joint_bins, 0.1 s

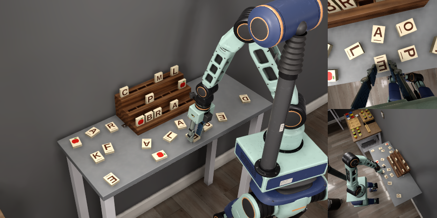R joints -58 25 -16 137 17 10 7, 308 238 24, 16 6 -99, 37 -93 0, 39. Torso joints 383. Base. Camera -923 831 1245, 74 -27 -62, -34 -94 0

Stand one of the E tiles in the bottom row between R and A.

126 126 126 128 127 130 129 55 128 128 128 128
